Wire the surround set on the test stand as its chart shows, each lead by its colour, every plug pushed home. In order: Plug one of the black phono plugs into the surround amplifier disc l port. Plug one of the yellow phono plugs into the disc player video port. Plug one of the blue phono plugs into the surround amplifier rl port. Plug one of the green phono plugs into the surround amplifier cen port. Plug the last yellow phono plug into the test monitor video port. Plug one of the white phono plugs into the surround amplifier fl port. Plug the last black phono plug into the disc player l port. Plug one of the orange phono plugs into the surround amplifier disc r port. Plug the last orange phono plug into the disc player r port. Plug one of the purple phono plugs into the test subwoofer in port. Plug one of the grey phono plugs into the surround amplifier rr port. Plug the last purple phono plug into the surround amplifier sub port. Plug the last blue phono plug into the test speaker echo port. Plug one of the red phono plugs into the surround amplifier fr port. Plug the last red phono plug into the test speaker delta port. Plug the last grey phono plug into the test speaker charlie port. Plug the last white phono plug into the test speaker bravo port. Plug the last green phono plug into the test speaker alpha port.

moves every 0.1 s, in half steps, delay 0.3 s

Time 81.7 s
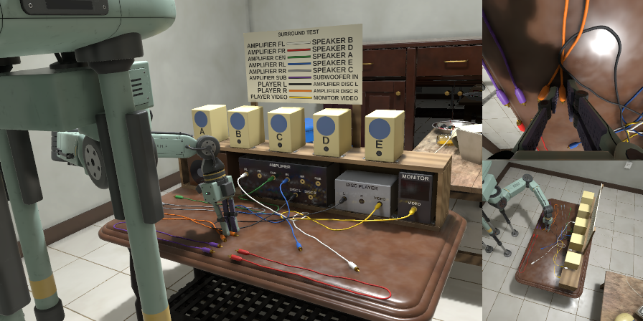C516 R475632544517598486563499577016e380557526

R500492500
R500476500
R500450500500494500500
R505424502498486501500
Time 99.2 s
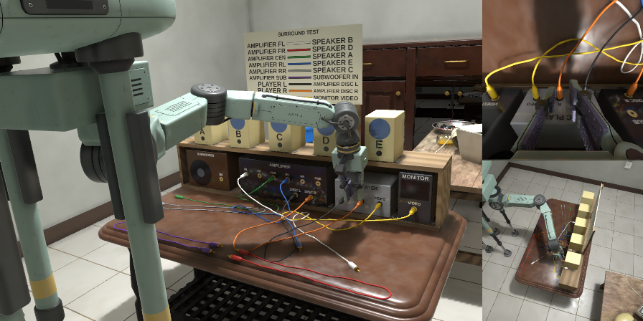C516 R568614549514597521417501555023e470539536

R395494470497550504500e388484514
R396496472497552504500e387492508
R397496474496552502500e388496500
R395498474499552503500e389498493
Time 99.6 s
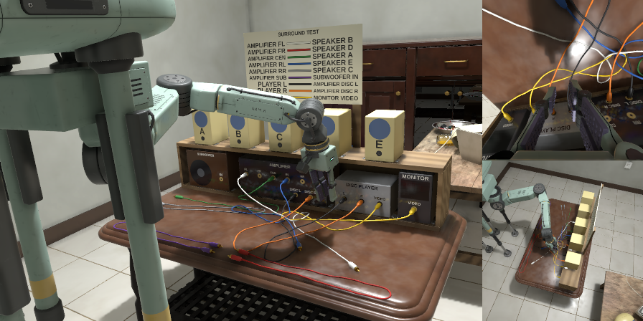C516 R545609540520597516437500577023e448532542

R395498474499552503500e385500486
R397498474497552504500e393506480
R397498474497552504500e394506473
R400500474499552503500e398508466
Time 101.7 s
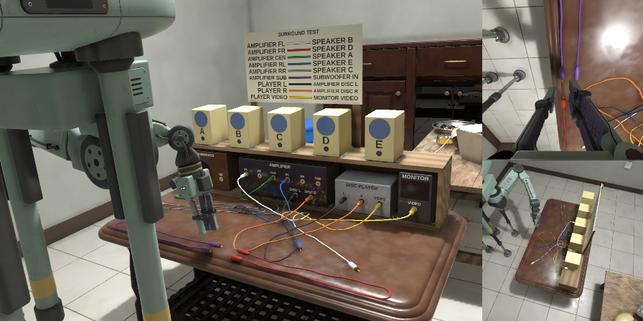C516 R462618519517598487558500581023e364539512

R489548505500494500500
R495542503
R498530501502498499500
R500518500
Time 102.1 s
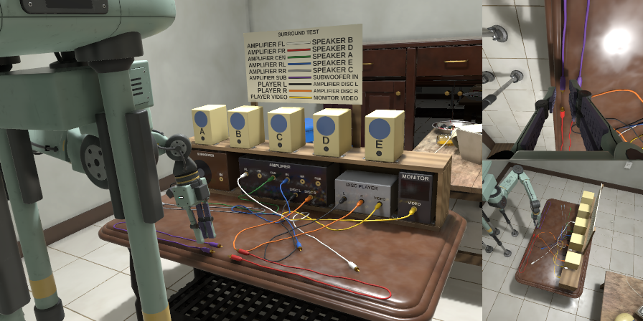C516 R460626520518598488554501584023e363543510

R500510500
R500504500
hold
hold
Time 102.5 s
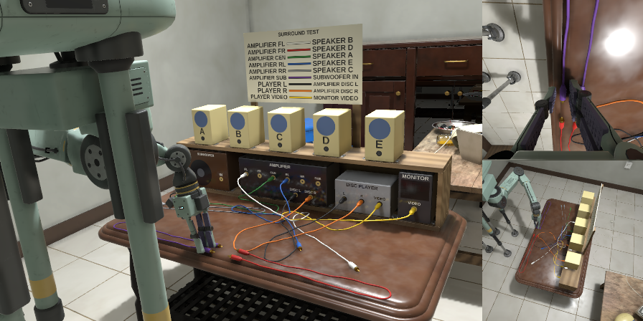C516 R459632520519598488553500585023e362547510

R500502500500500500477
hold
hold
R499502498498500501500
hold
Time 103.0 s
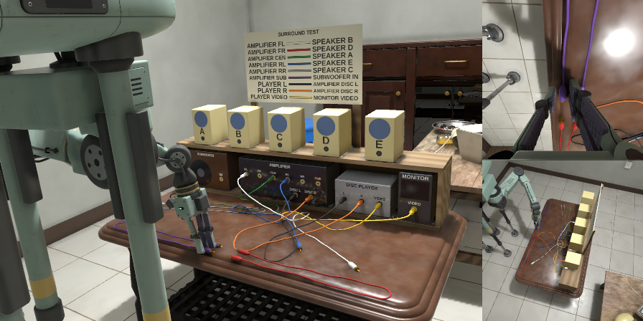C516 R459632520519598489553499585021e362547510

hold
R500498500
R500486500
R501466502
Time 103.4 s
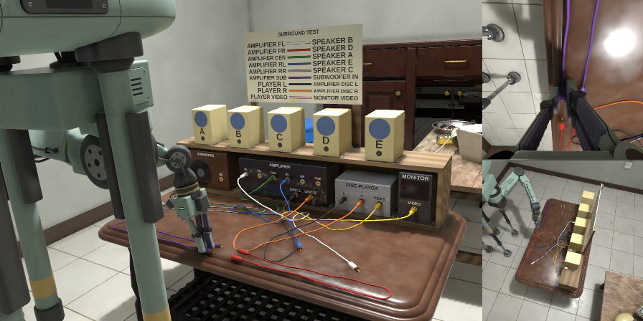C516 R459632520518598489553500585011e363547510

R499440503500498500500
R499420507500494500500
R498406523500482500500e495450485
R496406545499470498500e495450482
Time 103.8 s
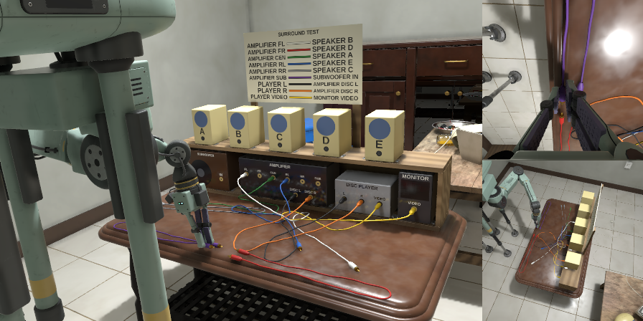C516 R459627520518598489553500585010e362546510

R493430571497460499500e500464491
R493456593499452498500e504478500
R495478606499450498500e513486513
R495490606502450499500
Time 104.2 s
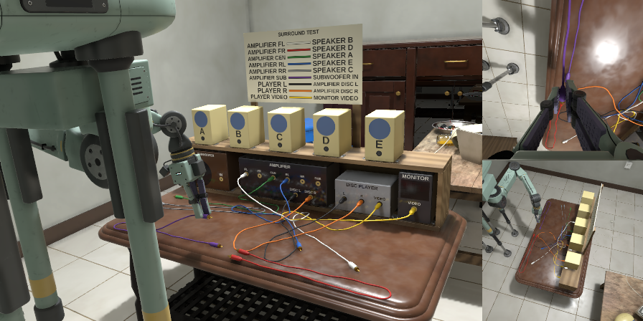C516 R459609525520598491542500591010e361535506

R495498606502450499500
R495502606502450499500e522498527
R495506606502450499500e526494529
R496506607502448499500e530494532
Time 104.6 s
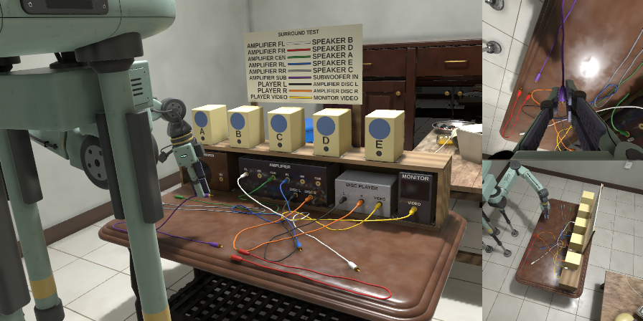C516 R457603550523597499501501600010e363532509

R499506608502448499500
R499508608503450501500
R499510608503450501500e546504542
R499514608504450500500e547504539
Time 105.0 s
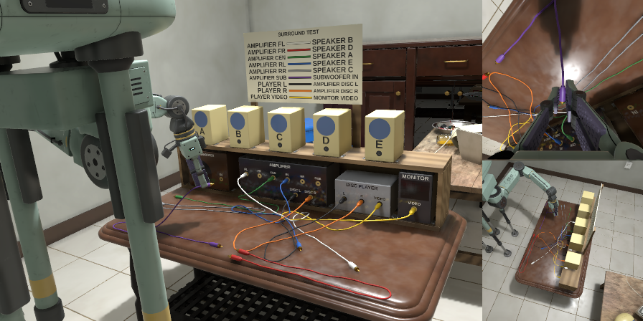C516 R456604573522597507463501593010e369532516

R500520606504450500500e553512543
R503530604502452499500e558520544
R509546594502464499500e563530544
R513558583504478500500
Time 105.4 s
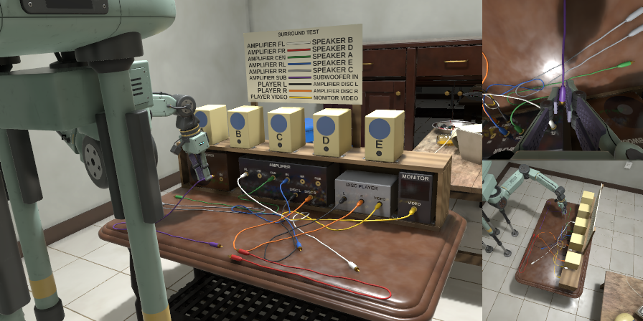C516 R456606597518597516432501573010e379533525

R515550562
R516530537503496501500
R512514519
hold
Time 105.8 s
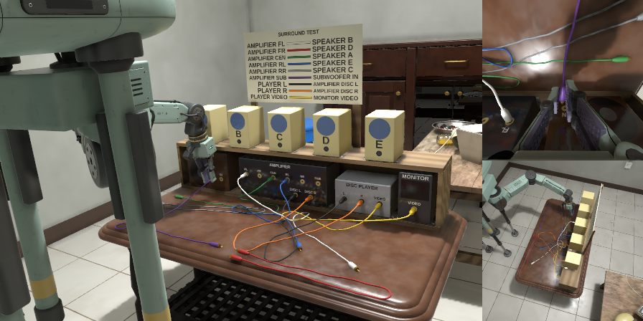C516 R458616616514597519417501556010e392540534

hold
hold
hold
R499502503
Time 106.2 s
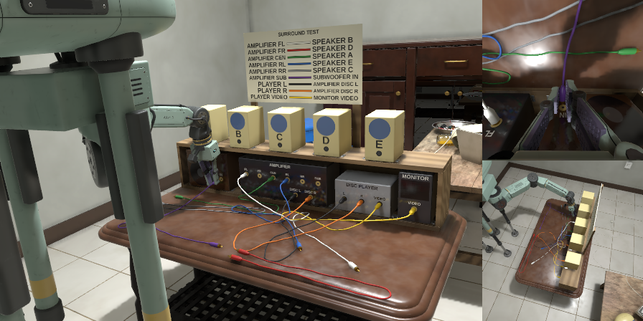C516 R460619620514597520416500555010e398543537

R502502508
R503500510
R505500509
R507500510
R507500510
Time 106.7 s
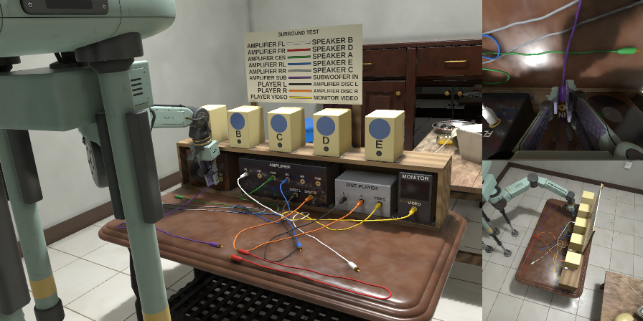C516 R460619621514597520416500555010e398544537

R507498510
R508498512
R509498513
R509498513
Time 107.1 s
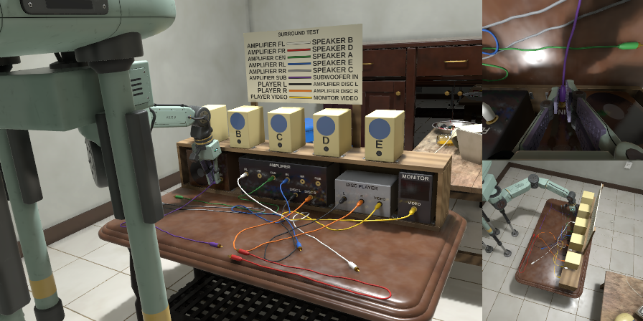C516 R461619622514597520416501555010e400545538

R510498515
R508498512
R509498513
R500500500502500499500
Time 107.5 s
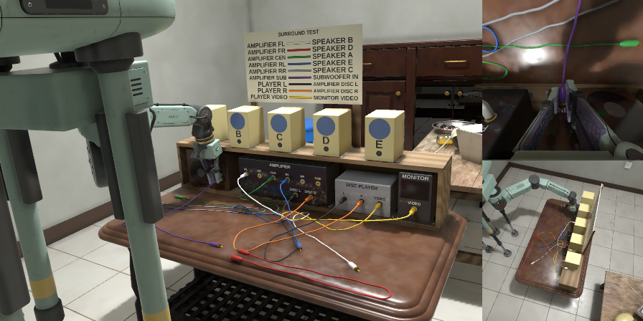C516 R462619623513597519416501555010e403545539

hold
hold
hold
hold
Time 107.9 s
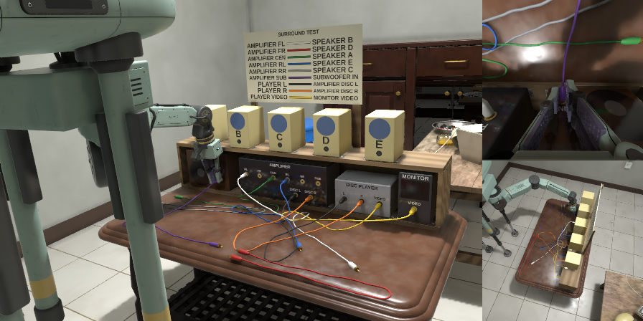C516 R463619624514597520416501555011e402545539

hold
R500500500502500499512
hold
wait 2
R496492497
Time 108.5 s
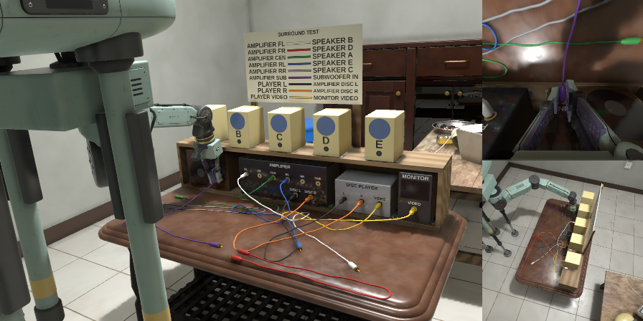C516 R463619624514597520416500555012e402545539

R495478494498500501500
R485464483498492501500
R469460469500476500500
R452464464500460500500e447456471
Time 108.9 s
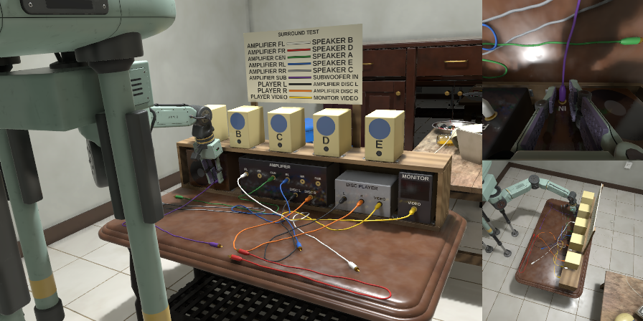C516 R463618624514597520416500555023e402545538

R447480466498446501500e461458475
R445492472497436499500e470468480
R445498476497432499500e475474481
R444500479498434501500e481478485
